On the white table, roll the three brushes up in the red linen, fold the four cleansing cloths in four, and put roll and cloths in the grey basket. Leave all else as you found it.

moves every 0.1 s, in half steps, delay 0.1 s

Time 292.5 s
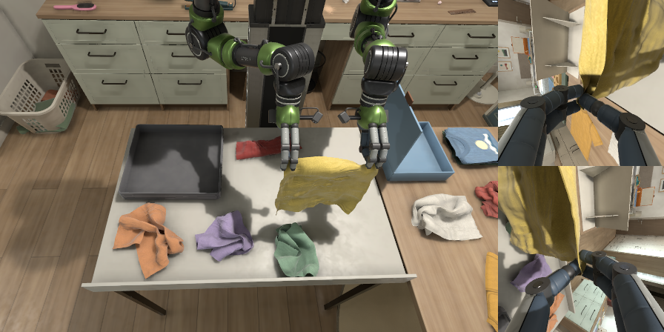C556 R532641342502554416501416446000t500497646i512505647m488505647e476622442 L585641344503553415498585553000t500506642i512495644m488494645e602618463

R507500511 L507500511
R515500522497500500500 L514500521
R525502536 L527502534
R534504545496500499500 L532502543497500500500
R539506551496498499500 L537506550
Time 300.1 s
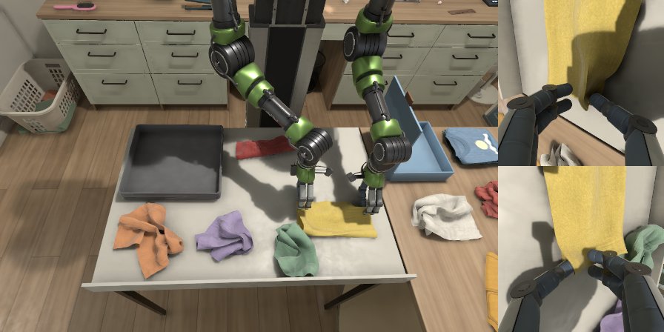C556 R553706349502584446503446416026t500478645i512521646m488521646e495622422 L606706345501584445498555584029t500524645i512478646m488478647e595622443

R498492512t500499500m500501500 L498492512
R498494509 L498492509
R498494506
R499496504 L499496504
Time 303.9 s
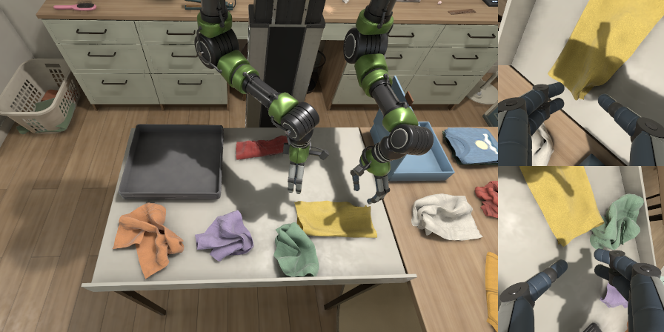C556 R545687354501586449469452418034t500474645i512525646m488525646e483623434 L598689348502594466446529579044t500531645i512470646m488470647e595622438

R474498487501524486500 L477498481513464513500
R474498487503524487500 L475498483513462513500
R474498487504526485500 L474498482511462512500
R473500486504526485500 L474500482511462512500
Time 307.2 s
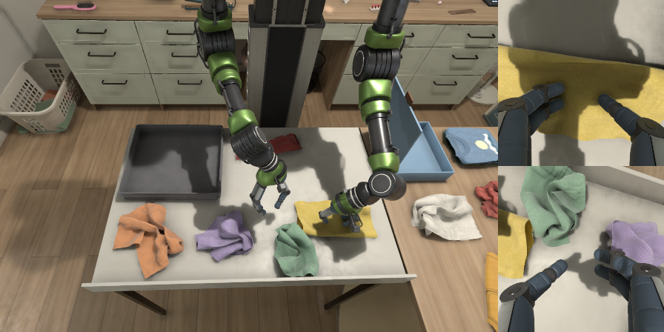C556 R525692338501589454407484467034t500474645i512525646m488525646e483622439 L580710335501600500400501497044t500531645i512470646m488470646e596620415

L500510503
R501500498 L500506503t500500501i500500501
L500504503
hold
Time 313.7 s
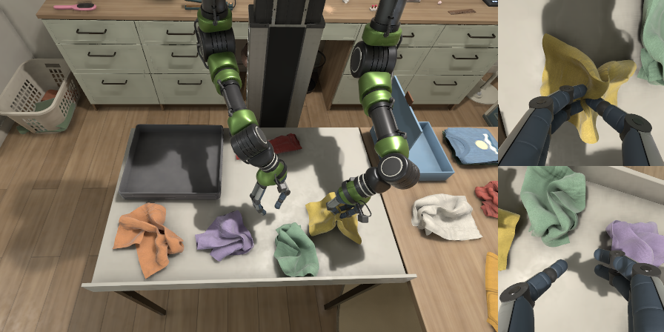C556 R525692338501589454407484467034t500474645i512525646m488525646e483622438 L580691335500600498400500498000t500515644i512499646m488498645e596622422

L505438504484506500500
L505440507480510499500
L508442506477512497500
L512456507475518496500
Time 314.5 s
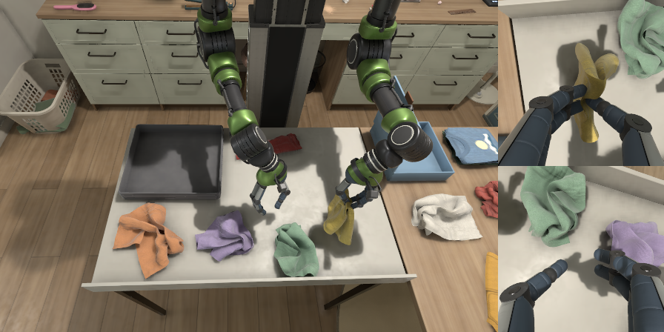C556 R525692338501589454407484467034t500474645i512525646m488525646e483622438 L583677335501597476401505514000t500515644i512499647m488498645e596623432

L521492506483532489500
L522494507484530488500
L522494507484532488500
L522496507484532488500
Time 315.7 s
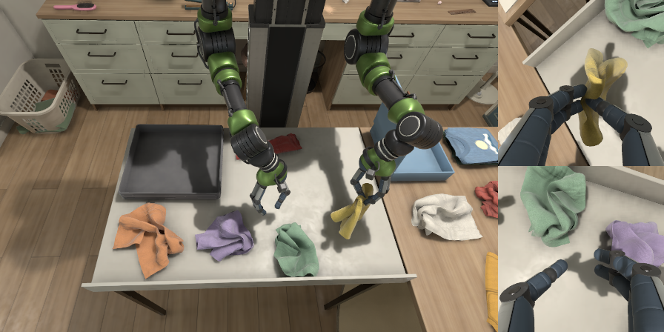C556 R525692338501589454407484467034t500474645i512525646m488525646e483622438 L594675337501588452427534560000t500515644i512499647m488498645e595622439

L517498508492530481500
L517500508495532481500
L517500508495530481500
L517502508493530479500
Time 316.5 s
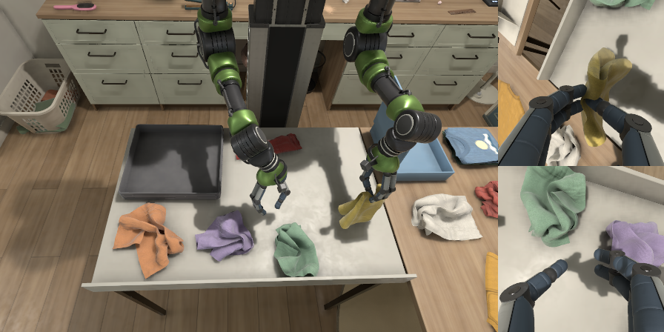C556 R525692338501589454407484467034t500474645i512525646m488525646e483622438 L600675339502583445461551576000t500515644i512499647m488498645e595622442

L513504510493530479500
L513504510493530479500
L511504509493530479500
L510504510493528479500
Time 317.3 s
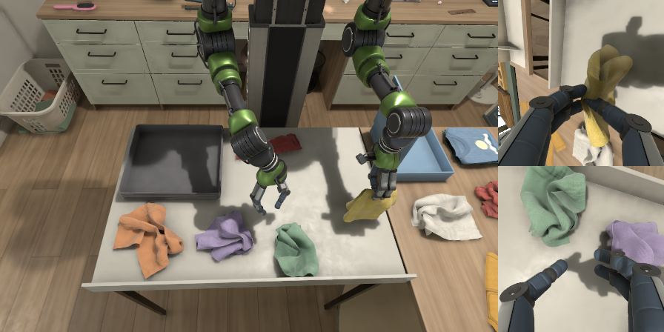C556 R525692338501589454407484467034t500474645i512525646m488525646e483622438 L603677341502579439495561579000t500514644i512499647m488498645e595622447

hold
hold
L500498503
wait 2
L499506507497502500500
L498514512
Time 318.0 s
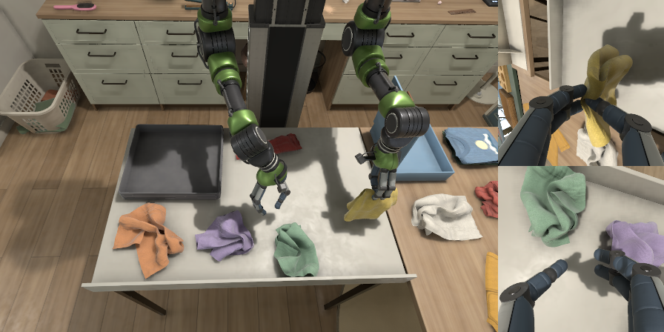C556 R525692338501589454407484467034t500474645i512525646m488525646e483622438 L603677341502579439498561579000t500514644i512499647m488498645e595622447

L496524518494502501500
L497530523494500501500
L496532530494500501500
L495530535493500499500
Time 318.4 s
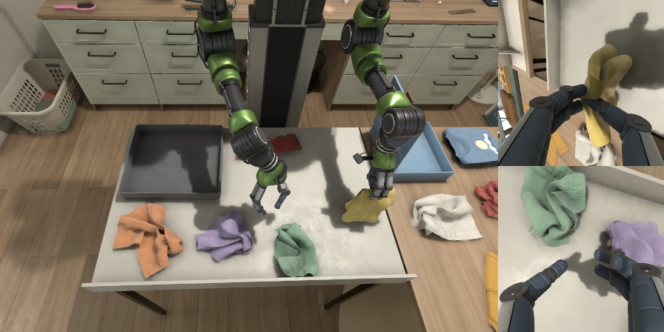C556 R525692338501589454407484467034t500474645i512525646m488525646e483622438 L603680343501578437498563578000t500514644i512499647m488498645e594621450

L496528540
L496526543493500499500
L496522543
L496518543494500501500
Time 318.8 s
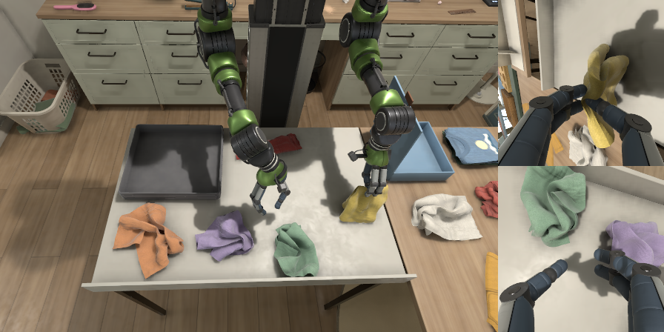C556 R525692338501589454407484467034t500474645i512525646m488525646e483622438 L602686349502575434498566575000t500514644i512499647m488498645e594619459

L498516544
L497516546496500499500
L498518544
L498518544497500500500
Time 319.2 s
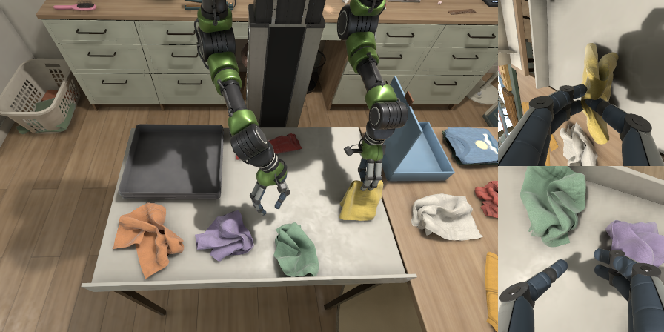C556 R525692338501589454407484467034t500474645i512525646m488525646e483622438 L602688355501574433498567574000t500514644i512499647m488498645e593618464

L498520544
L498520544
L498522542
L498522542
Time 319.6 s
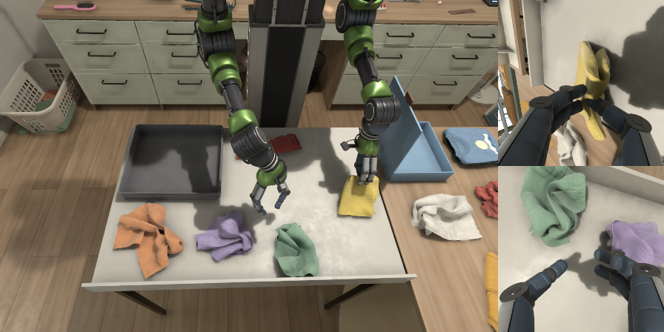C556 R525692338501589454407484467034t500474645i512525646m488525646e483622438 L602692363501573432498568573000t500514644i512499647m488498645e592615471

L499524540
L499524543501500498500
L500524541503500500500
L499524543
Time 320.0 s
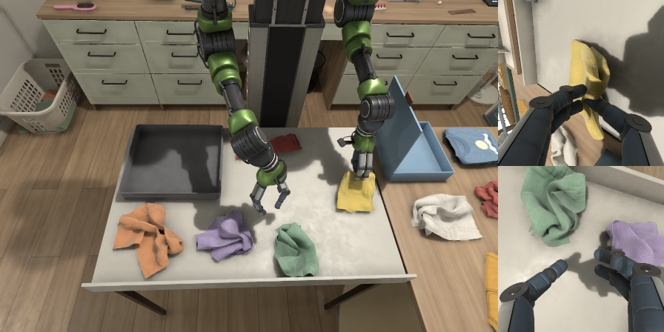C556 R525692338501589454407484467034t500474645i512525646m488525646e483622438 L601695369501573432498568573000t500514644i512499647m488498645e591614475

L499524540503500500500
L499524540504500501500
L499524540507500501500
L497524539510500500500
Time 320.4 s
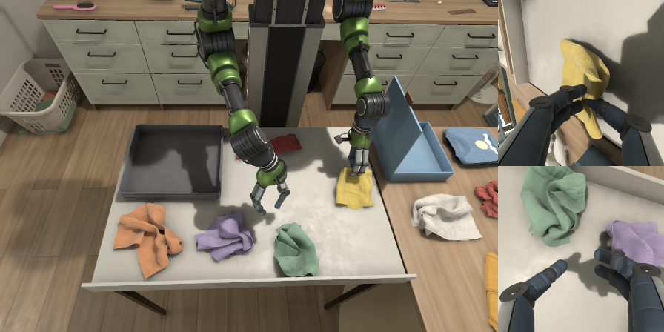C556 R525692338501589454407484467034t500474645i512525646m488525646e483622438 L601700375501574433498567574000t500514644i512499647m488498645e590612478

L499524537513500500500
L499520533513500500500
L500516526513500500500
L499512520
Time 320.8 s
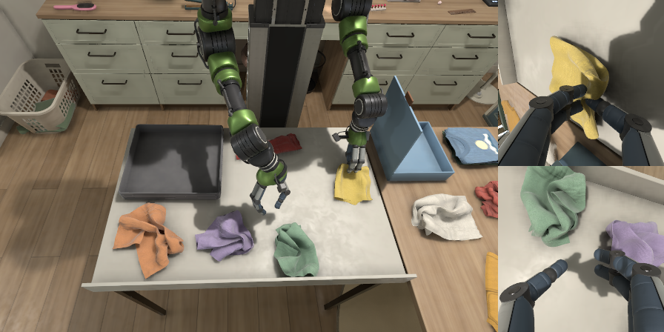C556 R525692338501589454407484467034t500474645i512525646m488525646e483622438 L601704382501579438498562579000t500514644i512499647m488498645e589611479

L498508512506500499500
L499504507
hold
hold
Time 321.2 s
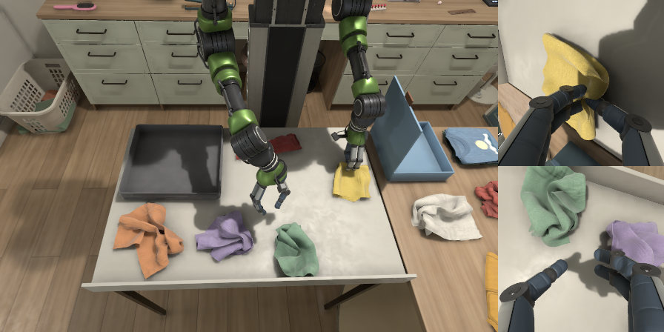C556 R525692338501589454407484467034t500474645i512525646m488525646e483622438 L601705384501581441498559581000t500514644i512499647m488498645e589612479

hold
hold
hold
L498500499
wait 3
L500498503m500509496
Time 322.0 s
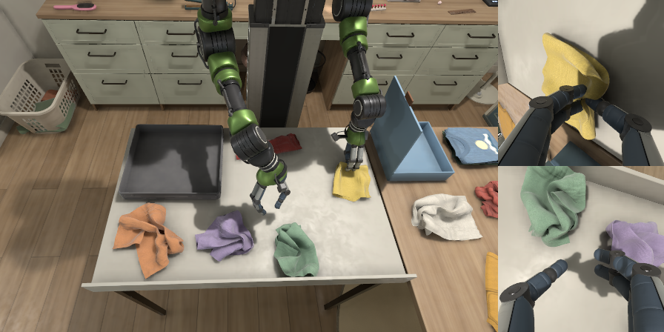C556 R525692338501589454407484467034t500474645i512525646m488525646e483622438 L601705384501581441498559581000t500514644i512499647m488498645e590612479

L499498507t500493497i500503497m500501498
L501498511t500503500i500488500m500488501
L500498516t500511501i500477500m500482501
L500496516t500513502i500478500m500479501
L499494517
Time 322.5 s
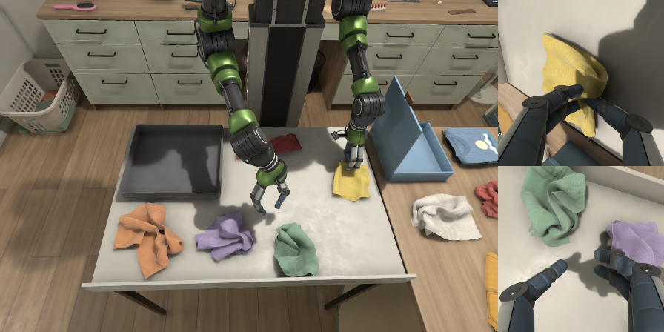C556 R525692338501589454407484467034t500474645i512525646m488525646e483622438 L601705385501581441498559581016t500520645i512486646m488486646e589611480

L499492514i500493500m500492500
L500492513t500501500
L500494510
L499494507
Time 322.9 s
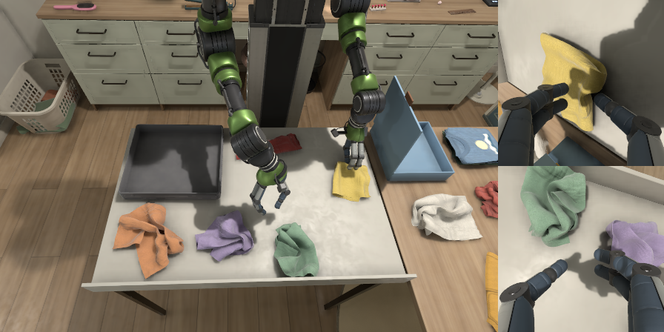C556 R525692338501589454407484467034t500474645i512525646m488525646e483622438 L601704387501581441498559581034t500526646i512476646m488475646e588610482

hold
hold
hold
L499496507
L500490513
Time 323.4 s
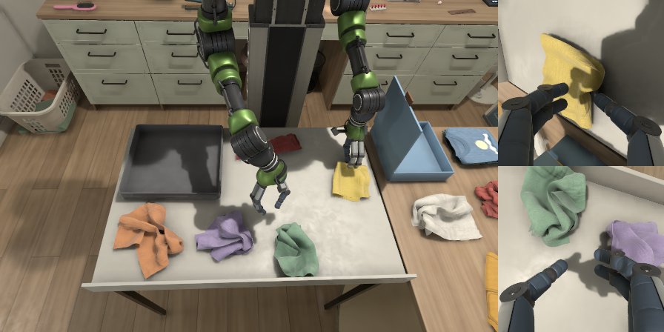C556 R525692338501589454407484467034t500474645i512525646m488525646e483622438 L601704388501581441498559581034t500526645i512476646m488475646e588609483

L499482520
L498474522
L498468519
L497462510
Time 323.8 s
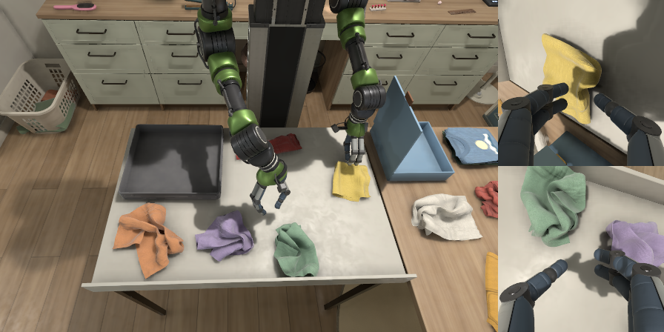C556 R525692338501589454407484467034t500474645i512525646m488525646e483622438 L601701391501581441498559581034t500526645i512476646m488475646e587608485

L495460503
L492460501
L488460498
L488462498
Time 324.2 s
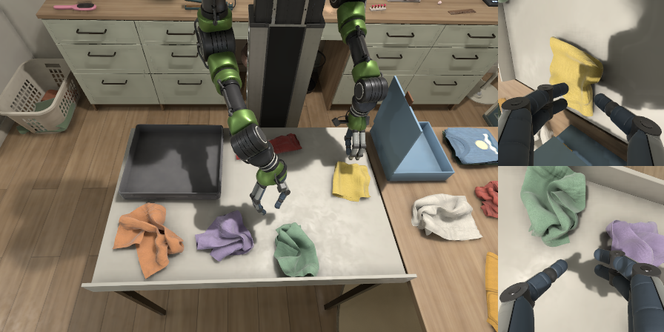C556 R525692338501589454407484467034t500474645i512525646m488525646e483622438 L600694392501581441498559581034t500526645i512476646m488475646e589605489

L487464497
L488466498
L488472498
L493480499
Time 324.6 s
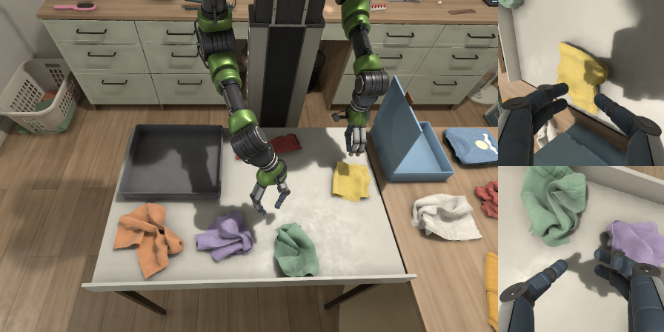C556 R525692338501589454407484467034t500474645i512525646m488525646e483622438 L598688391501581441498559581034t500526645i512476646m488475646e593604491

L496488499
hold
hold
hold
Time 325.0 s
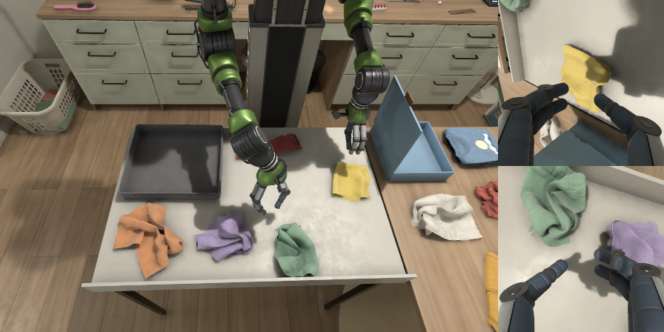C556 R525692338501589454407484467034t500474645i512525646m488525646e483622438 L597687391501581441498559581034t500526645i512476646m488475646e594604491

R503500500504500498500t500504500i500496500m500497500 L494498488502498501500t500496500i500503500m500504500
R506500499505500497500i500498500m500498500 L490496474505498504500t500488500i500511500m500511500
R511502499508500496500t500503500i500497500m500498500 L483494454505496507500t500488500m500511500
R514504498511500496500t500504499i500497499m500497499 L479492440508496509500t500492500
R517506498514498496500t500508497i500493498m500493498 L475492429508496509500t500496498i500503499m500503499
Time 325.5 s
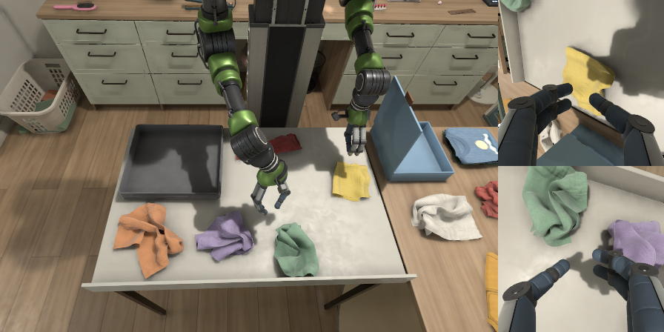C556 R526692338502590456407486466029t500477645i512523646m488523646e484622437 L596686388501582443496557582017t500517646i512483646m488483647e595606488

R517508498514498496500t500501500i500499500m500499500 L473494428510496510500t500497500i500502500m500502500
R518508497514498496500t500497501i500501501m500501501 L473494428510494510500t500496499i500502500m500502500
R517510498514498496500 L472496429510494510500t500492497i500506498m500506498
R515510497514498496500 L472496429510494510500t500500501i500502500m500502500
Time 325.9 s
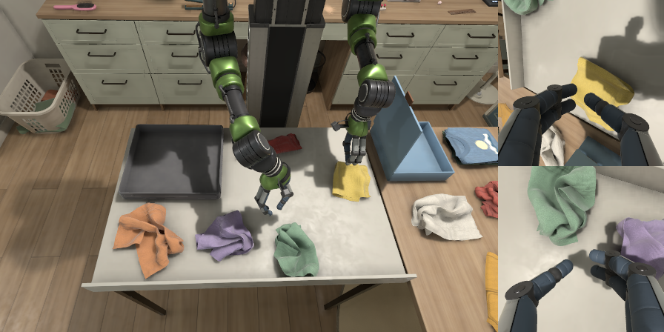C556 R529693337505593464407491465024t500479645i512520646m488521646e485623431 L591685375498585447490552585007t500511645i512487646m488487646e597615473

R515512497515498497500 L472498429510496510500t500499500i500501500m500502500
R517514495515500497500 L470498428511496512500t500495498i500504499m500504499
R516516492515500497500 L470500428511496512500t500500501i500500501m500499500
R515520494514500498500 L472504429511496512500t500503502m500499501
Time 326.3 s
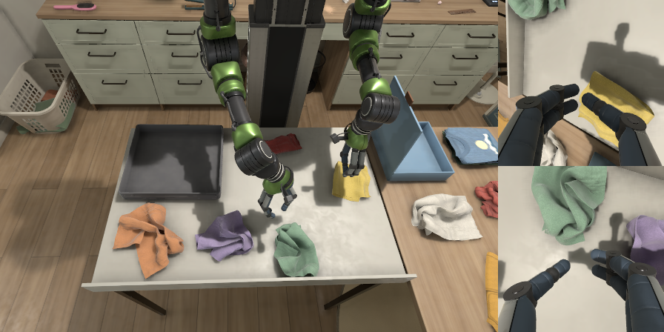C556 R532696337507596472407496463027t500477645i512521646m488521646e487622426 L587685363494588452485546587000t500507643i512491645m488491645e597620458

R513522493514498498500 L471506431511496512500
R512524494513498500500 L471510431511496512500
R511524493513498500500 L471514434511496512500t500502500
R508524493512500502500 L471518434511496512500
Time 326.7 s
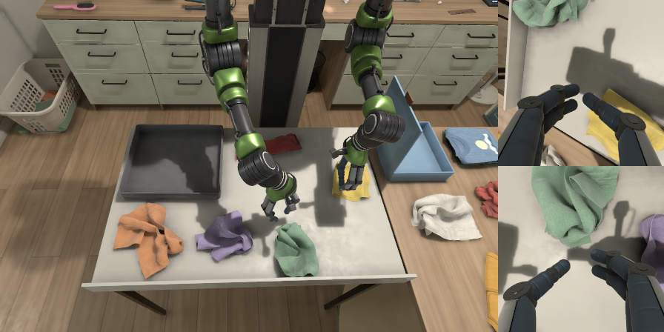C556 R534699335508598480407500463027t500477645i512521646m488521646e489622419 L582687352489590458480540590005t500511646i512489647m488489647e596622443

R506524492510500503500 L473520435510496513500
R503522492509500502500 L472522439508496512500
R503522492506500502500 L475520444507496511500
R502516494504500501500 L480518458507496508500
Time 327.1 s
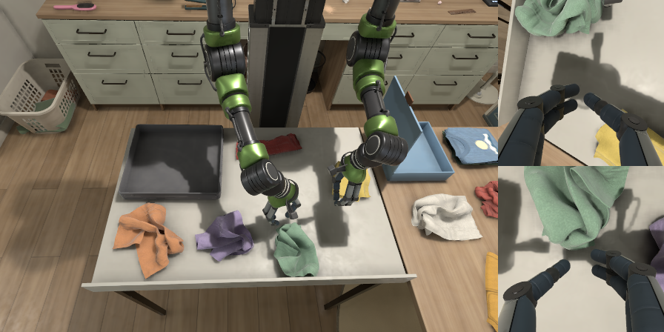C556 R535703334507599485407501463027t500477645i512521646m488521646e491621414 L578690342485591462476534591006t500512646i512489647m488489647e596623433

R502512497503500502500 L485512470505498507500
R501506498 L492506484
L496502492
hold
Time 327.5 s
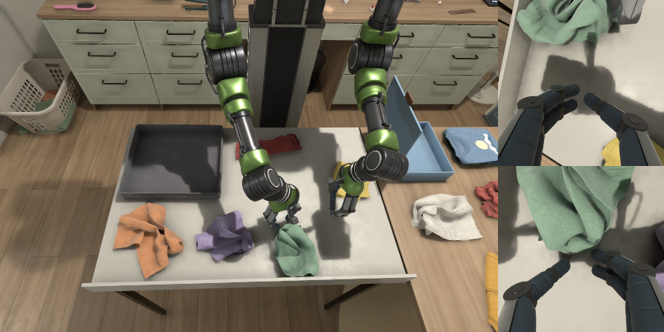C556 R536706333506599488407501463027t500477645i512521646m488521646e492620411 L575692336482592465473529592006t500512646i512489647m488489647e595622424

hold
hold
R500502500501500496500
R500506497505500491500
R501510496507500488500
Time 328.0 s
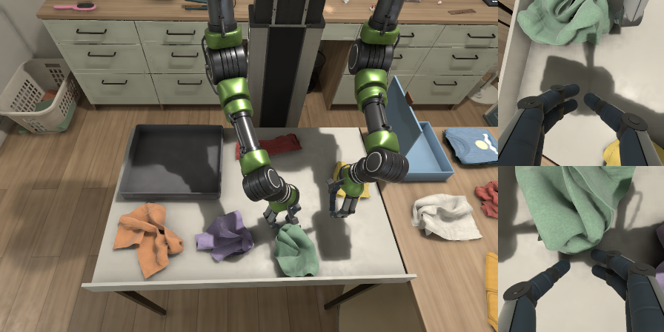C556 R536706333507599488407502462027t500477645i512521646m488521646e492620410 L575692336481592465473529592006t500512646i512489647m488489647e595622424

R502510491507500491500
R506510489504500498500
R507510491502500507500
R507506491500500513500
